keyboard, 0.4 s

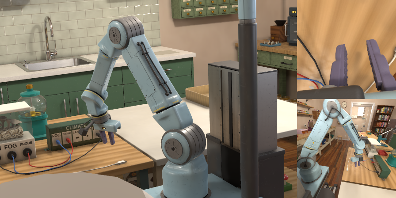R -201 585 1839, 13 97 19, 84 0 -55, 26. Camera 653, -1 23 97, 100 6 0

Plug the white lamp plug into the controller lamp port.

> d20 f15 s62 e21
